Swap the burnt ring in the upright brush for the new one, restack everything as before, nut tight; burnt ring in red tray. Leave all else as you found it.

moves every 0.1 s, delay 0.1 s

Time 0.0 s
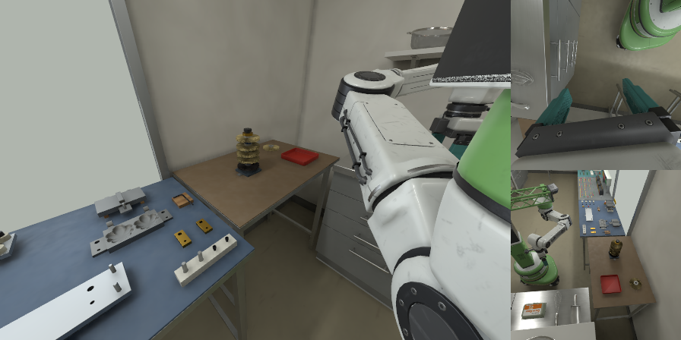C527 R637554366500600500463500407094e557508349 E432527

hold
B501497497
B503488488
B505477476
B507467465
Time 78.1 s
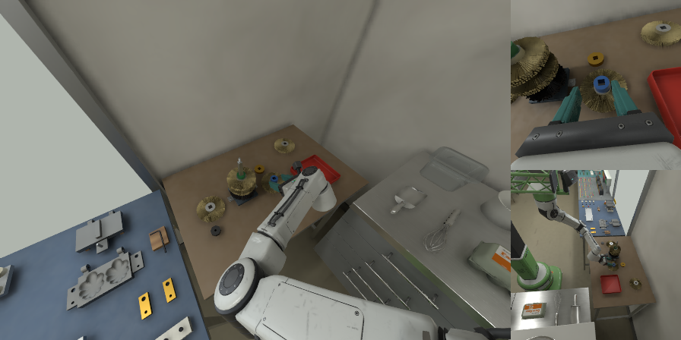C550 R523646357452557567582500558056e496596255 E469550

R470464478e475480473
R463469485e475477475
R458473492e476474478
R455478498e479474482
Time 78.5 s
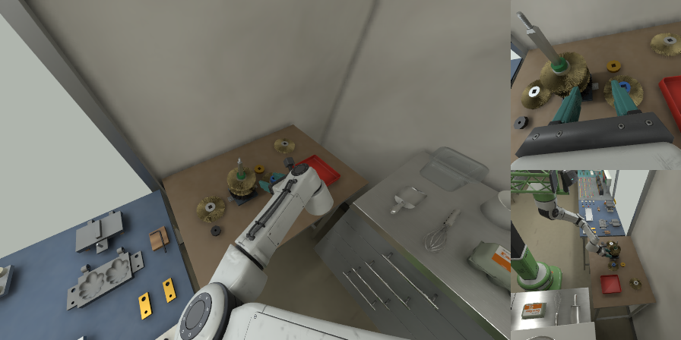C550 R511631348452557567582500558056e485587244 E469550

R457483501e482477485
R466489502
R479492501
R490496500
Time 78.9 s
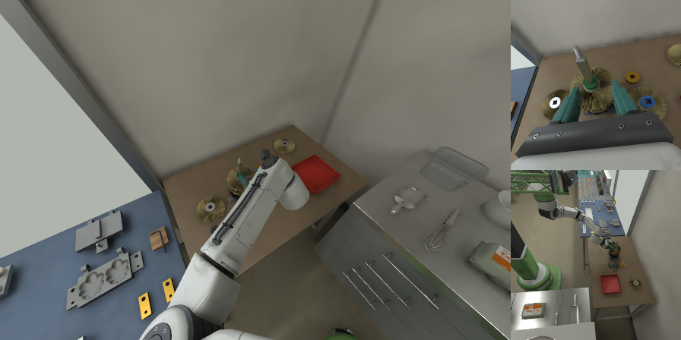C550 R494624347452557567582500558056e478578237 E469550

R497499500
R500500500
hold
hold
R498504503
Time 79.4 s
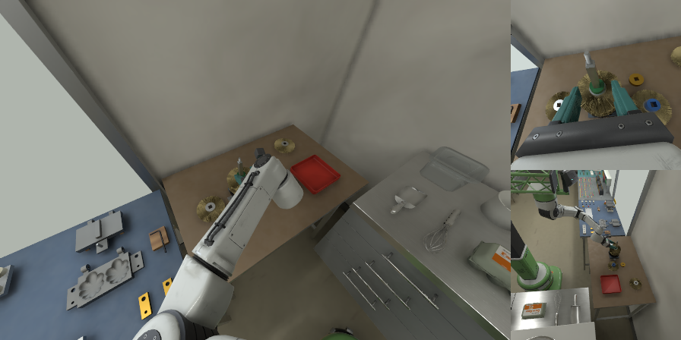C550 R491623347452557567582500558056e477576236 E469550

R495508507500500499500
R492514512
R490517514500500500478
R491515512
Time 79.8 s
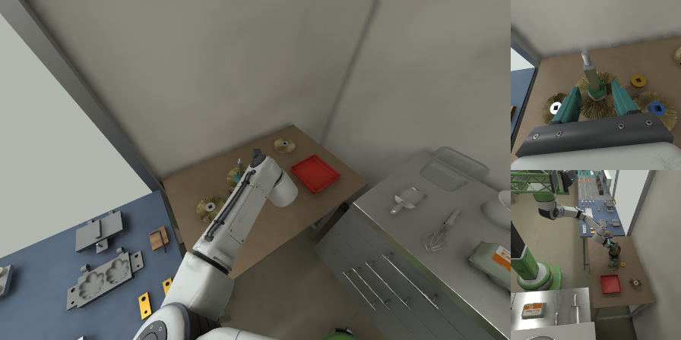C550 R488627351453557567581500558056e477577238 E469550

R494511508
R497505504
hold
hold
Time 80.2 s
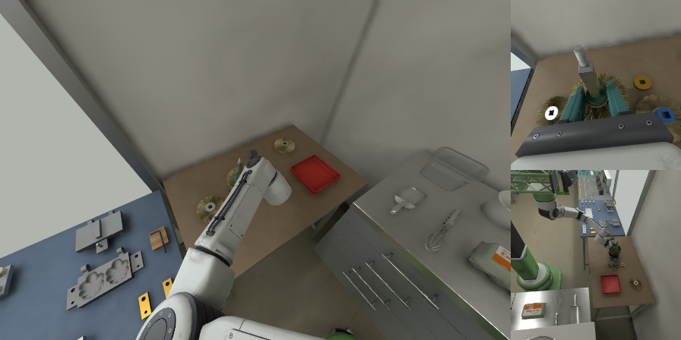C550 R486631354453557567582500558040e478578241 E469550

hold
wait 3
R500494500
R500487500
R500476500
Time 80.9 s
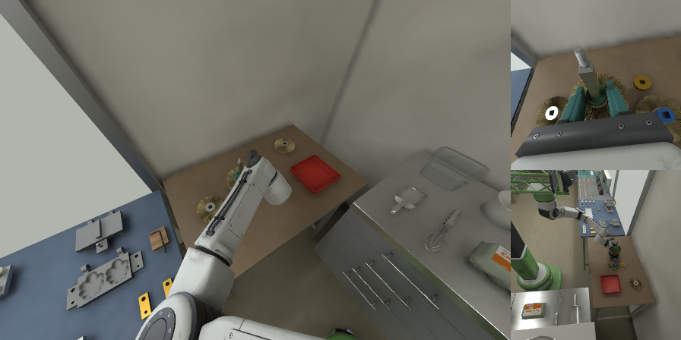C550 R486630354452557567582500558039e478578241 E469550

R500465500
R500455500e490481501
R500451500
R500451500
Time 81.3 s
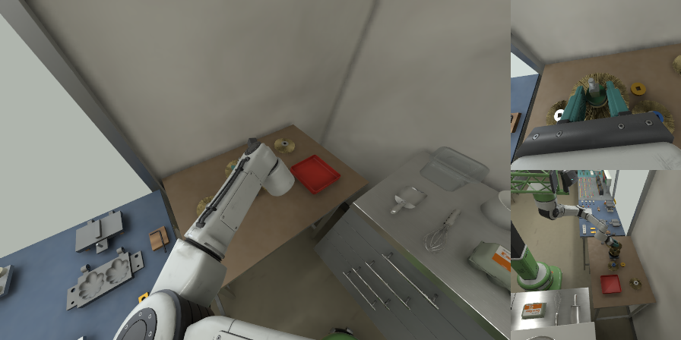C550 R486617354453557567582500558039e475571242 E469550

R500454500
R500463496
R500474491
R501487482
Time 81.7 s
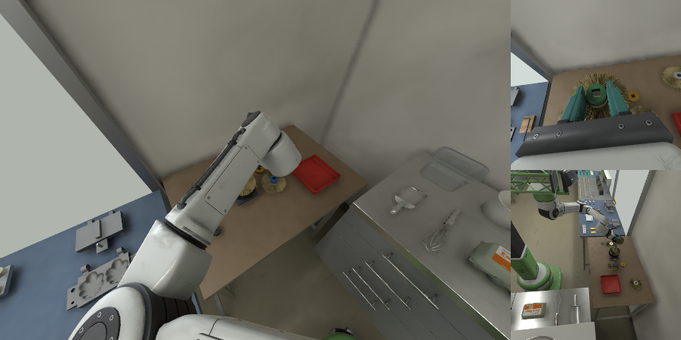C550 R486598354453558567582500558039e470562243 E469550

R502497472
R502505461
R502509453e503508452
R503515450e506509448
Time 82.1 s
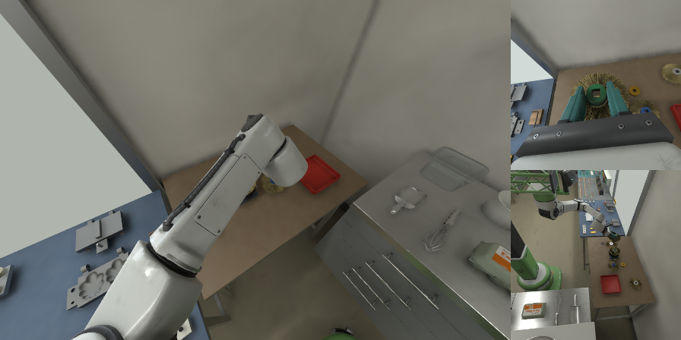C550 R487595342452557567582500558039e469560233 E469550

R503521452e509507449
R503529460e512510456
R502536470e514514464
R501545481e515518476
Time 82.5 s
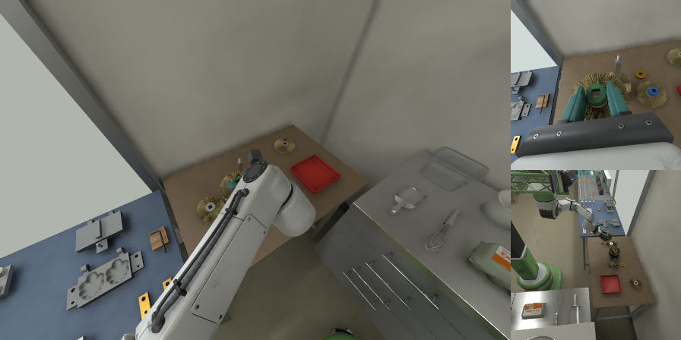C550 R488604323452557567582500558039e473564211 E469550

R501552490e516523486
R501556496e516526493
R501556498e516526498
R500555499e516525500
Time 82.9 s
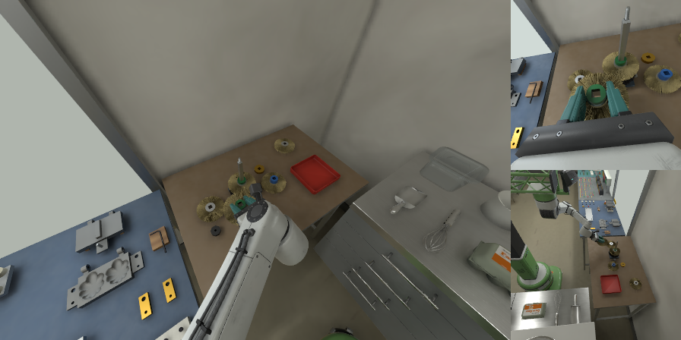C550 R488626317452557567582500558039e480574204 E469550

R500554499e516524502
R501546500e514521503
R501537500e511517503
R500525499e507511502
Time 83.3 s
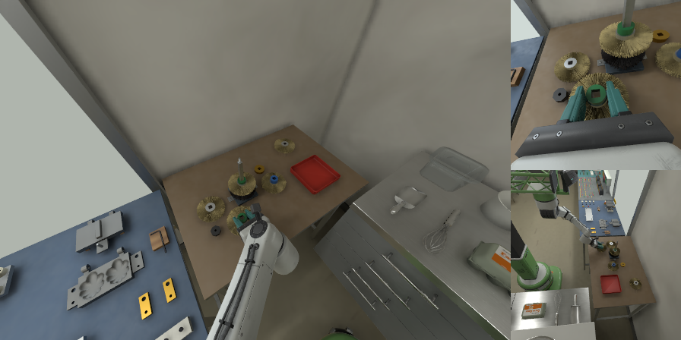C550 R488649317453557567582500558039e487584204 E469550

R500514499e504506501
R501505500e502502501
Re501501500
R500500500
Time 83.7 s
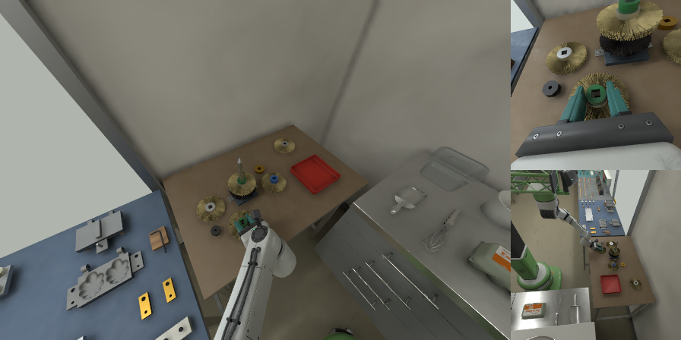C550 R488656317452557567582500558039e489587205 E469550

hold
R500500500500500499517
hold
hold
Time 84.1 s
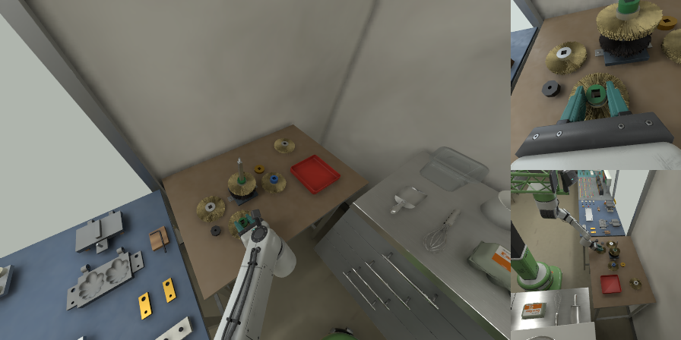C550 R488656317453557567582500558039e489587205 E469550

hold
hold
hold
R501499499
R504495494
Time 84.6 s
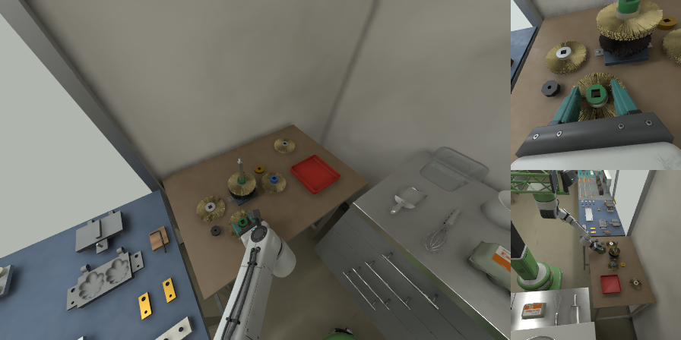C550 R488656317453558567582499558056e489587205 E469550

R507490490
R509484491
R509481499
R505478517e496501513
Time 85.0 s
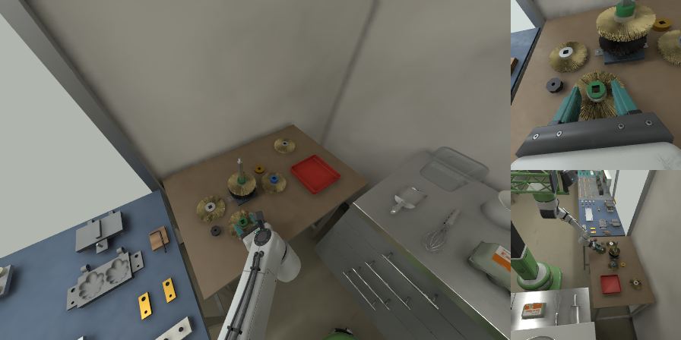C550 R491652314453558567582499558056e489586202 E469550

R501477534
R499475544
R498474548
R498474549e494502545
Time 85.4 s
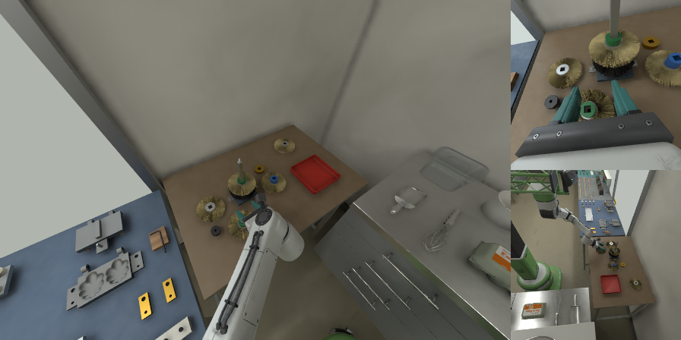C550 R492642326453558567582500558056e485586213 E469550

R498475546e496501543
R499481535e497499533
R500487523e498498522
R500493511
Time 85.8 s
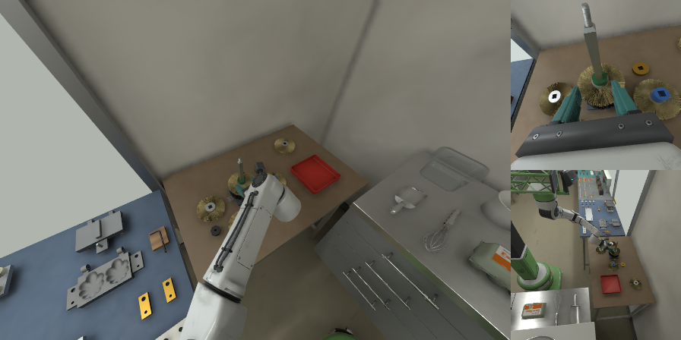C550 R491633345453558567581500558056e483586230 E469550

hold
hold
hold
hold
R498503503500500501500
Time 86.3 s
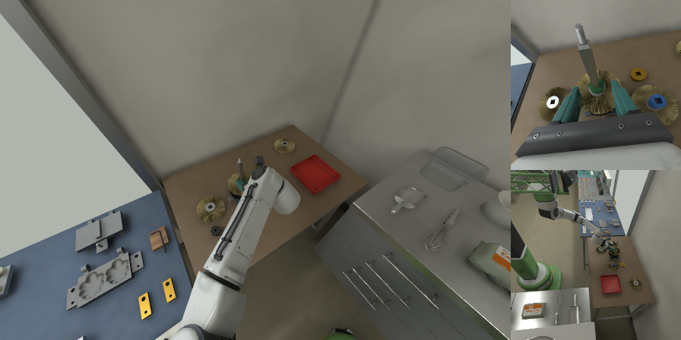C550 R491631347453558567582499558056e483586233 E469550

R495508507
R492514512
R489517514500500500478
R491515512
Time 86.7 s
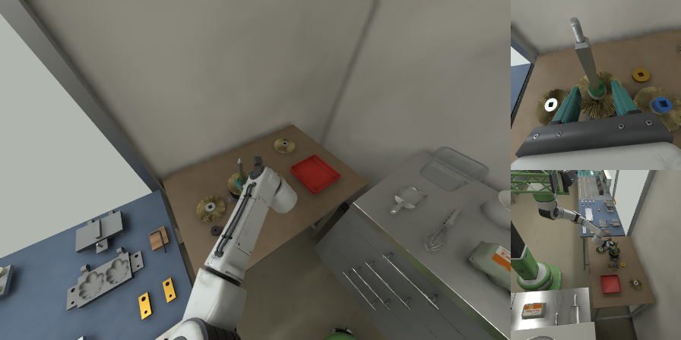C550 R489634350452557567581500558056e483586235 E469550

R494510509
R497505505
hold
hold
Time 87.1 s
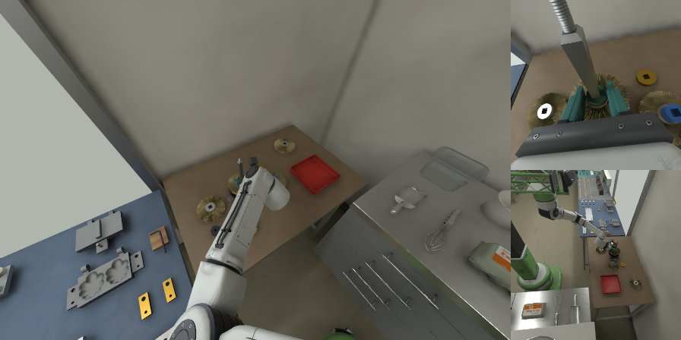C550 R486639354452557567582500558040e484587239 E469550

hold
R500500500500500500494
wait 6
R500495500
R500488500
R500476500
R500466500e491488500
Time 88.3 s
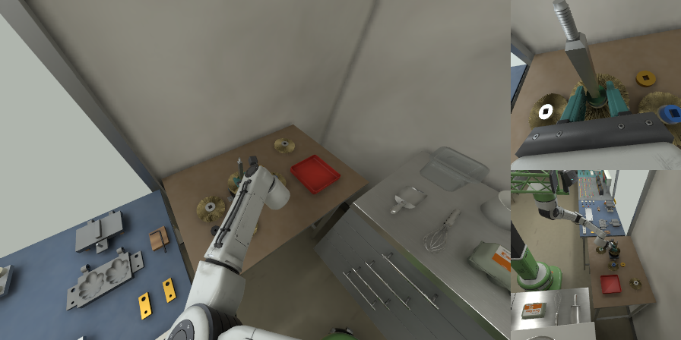C550 R486637354452557567582500558039e483586238 E469550

R500456500e489484501
R500451500e488481502
R500449500e487478504
R500450500e488478506
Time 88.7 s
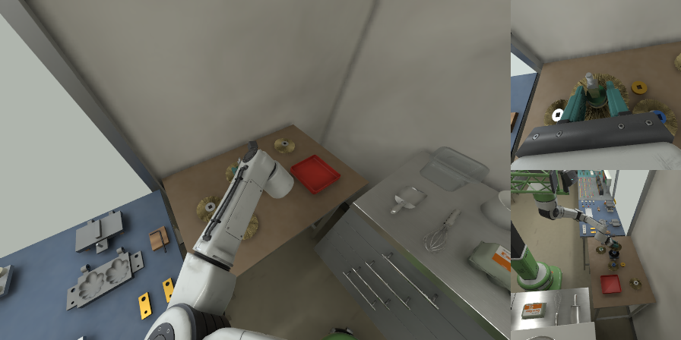C550 R486620354453557567582500558039e479579239 E469550

R500452500
R501457500
R505468497
R510479494
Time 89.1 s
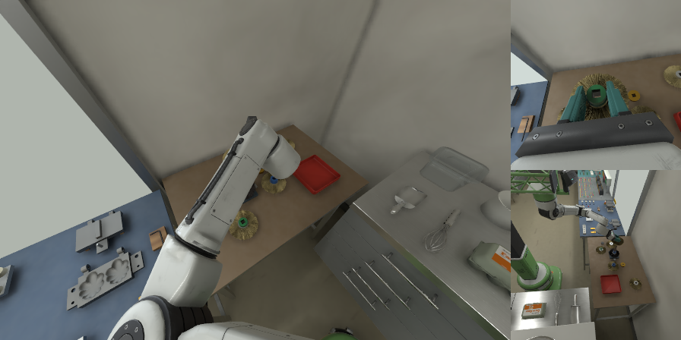C550 R486600354452557567582500558039e474570242 E469550

R517490489
R525499484
R534506477
R540511473
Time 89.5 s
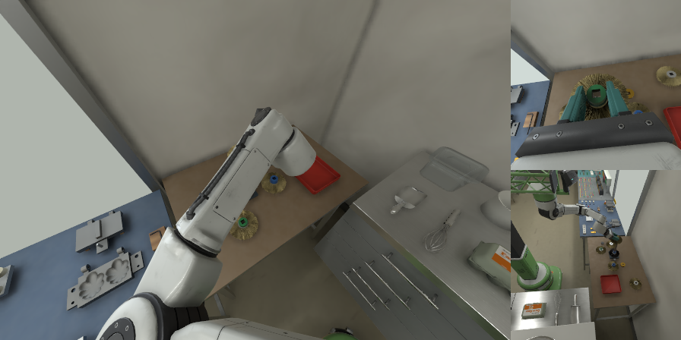C550 R493595350453557567582500558039e473569242 E469550

R542517473e510521499
R538522475e513523499
R531530479e513522496
R523537484e512520494
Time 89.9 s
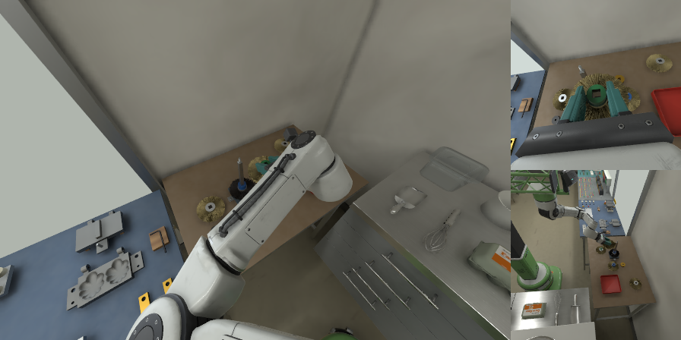C550 R510602338452557567582500558039e477577241 E469550

R515546490e511518491
R508551495e510516490
R503555498e510514491
R501556499e510514493
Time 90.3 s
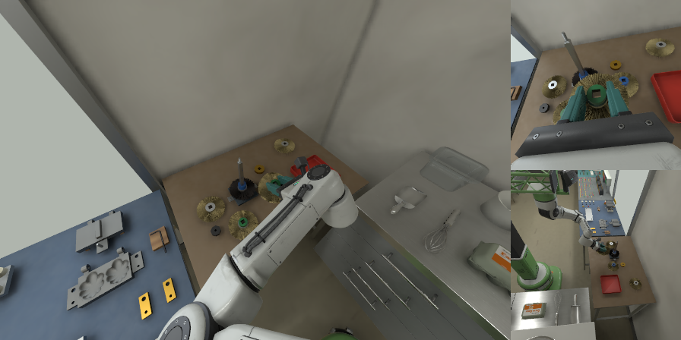C550 R517620334452557567581500558039e482585238 E469550

R500554499e510514495
R500552499e511514497
R500545500e510512499
R500536500e509510500
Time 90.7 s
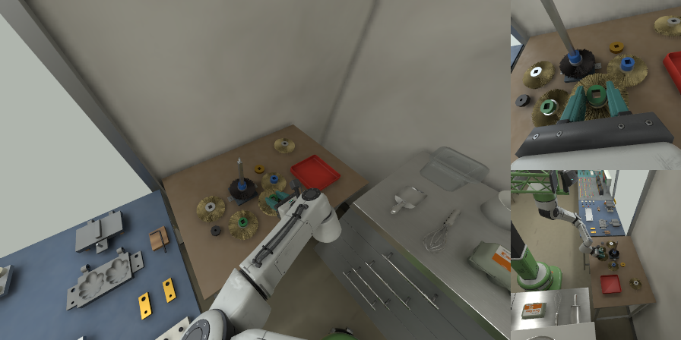C550 R517644334452557567581500558039e487591236 E469550

R500524499
R500514499
R500506500
hold
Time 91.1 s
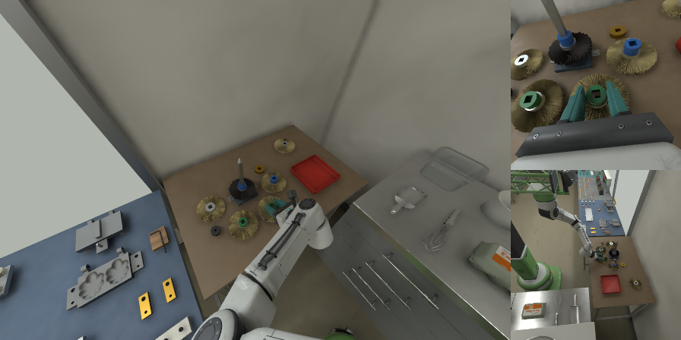C550 R517655333452557567582500558039e490594236 E469550

hold
R501501500500500500517
hold
hold
hold
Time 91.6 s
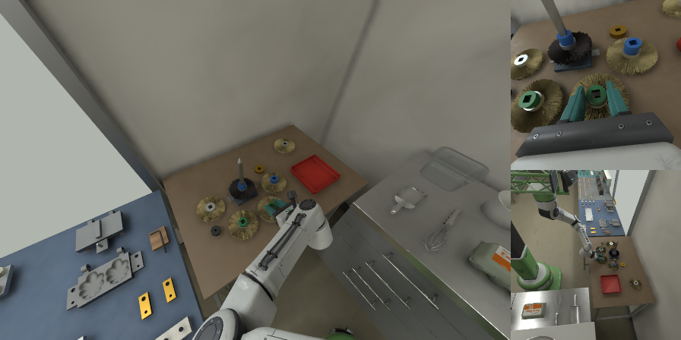C550 R517656334452556567582500558039e490594236 E469550

hold
hold
R502496497
R505492492
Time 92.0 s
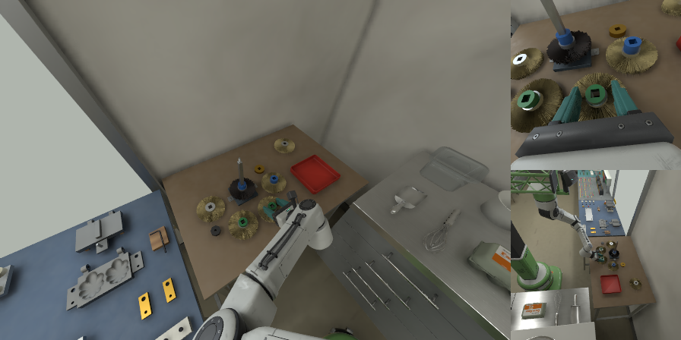C550 R517656334452557567582500558056e490594236 E469550

R506488489
R504485489
R494485497
R479486510e490489499
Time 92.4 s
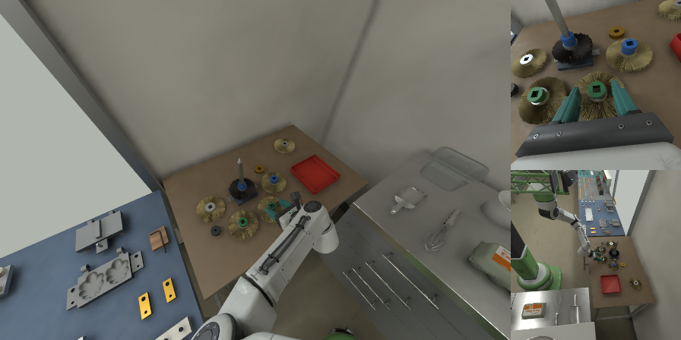C550 R519651330452557567582500558056e489593234 E469550

R467485521e487485503
R461484526e485481506
R458484528e485479509
R458485528e486479510
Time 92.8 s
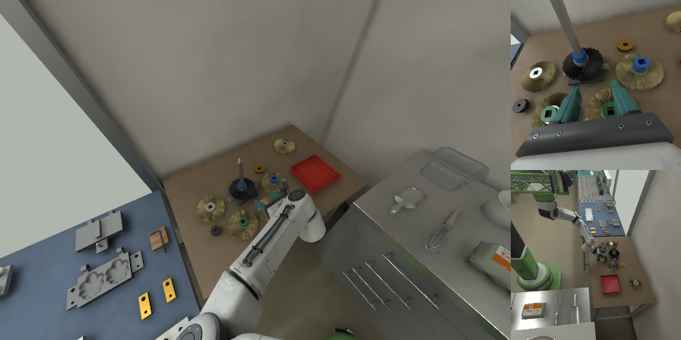C550 R507645337452557567581500558056e484587235 E469550

R465487523e488482509
R475490516e492486507
R486494509e495492504
Re498497501
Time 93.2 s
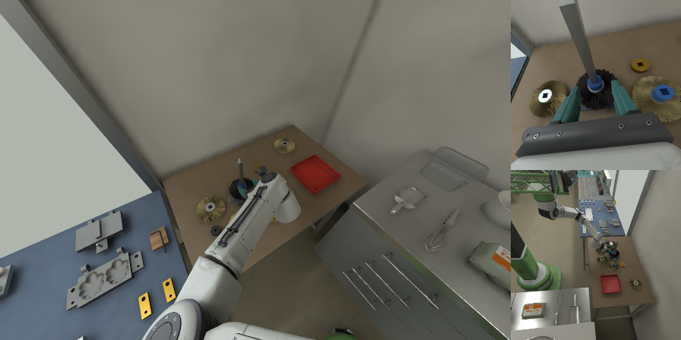C550 R492640347452557567581500558056e479579239 E469550

R499499501
R500499500
hold
hold
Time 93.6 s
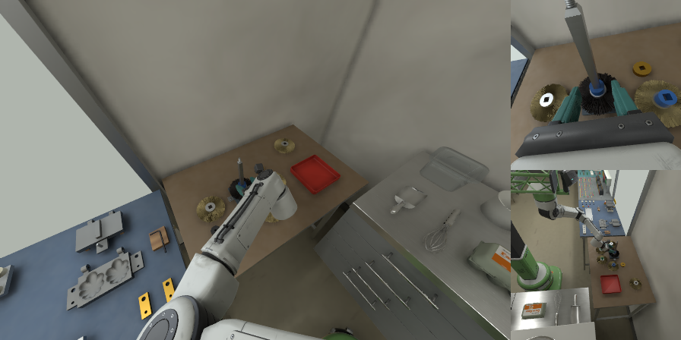C550 R490639348452557567582500558056e478578240 E469550

R498504503
R495510507
R493516511
R491520513499500499478
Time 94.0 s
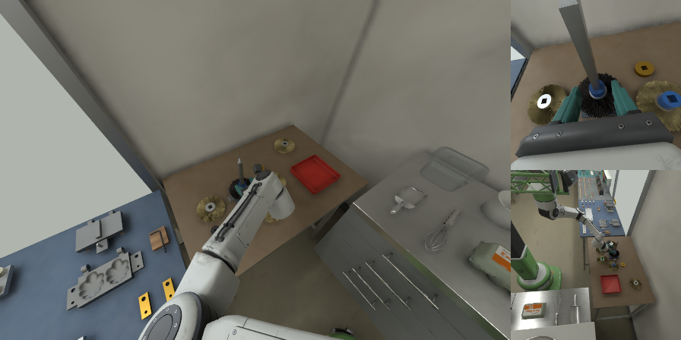C550 R489642350452557567582500558056e479579241 E469550

R492518512
R494513509
R498506504
R499502501
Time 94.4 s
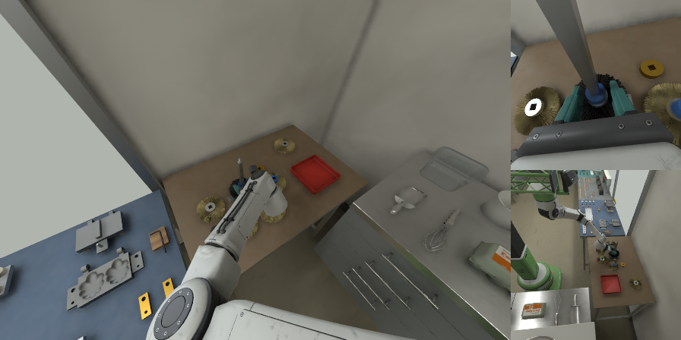C550 R486649354453558566581500558047e481581245 E469550

hold
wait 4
R500495500
R500488500
R500476500
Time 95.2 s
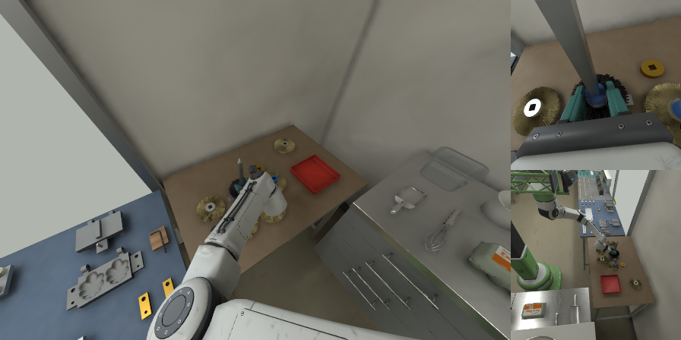C550 R486649354453558566582500558039e481581246 E469550

R500466500
R500457500e489482496
R500453500
R500450501
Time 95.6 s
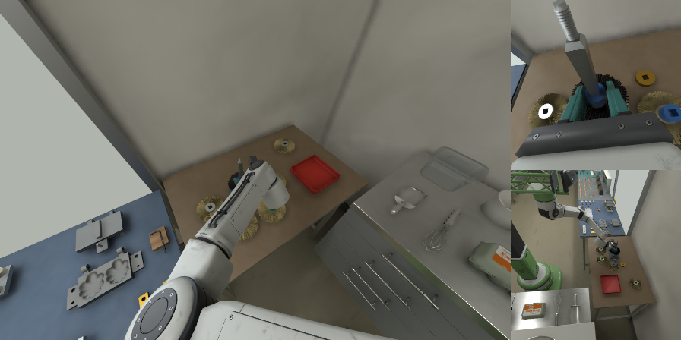C550 R486636354453558566582500558039e477574245 E469550

R500449501
R500450500
R500451500
R500454501
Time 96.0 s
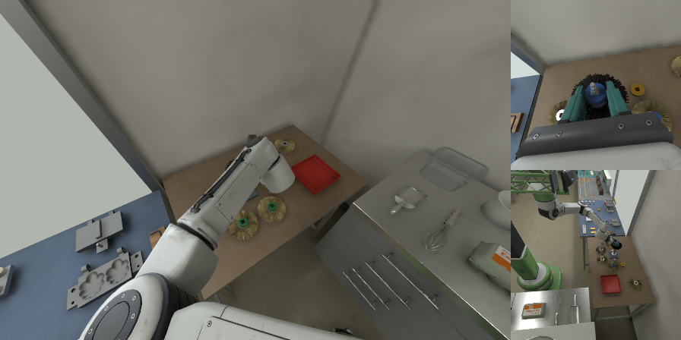C550 R486614354453558566582500558039e471563245 E469550

R501458501
R505468502501501500500
R511479503
R520490506500501500500
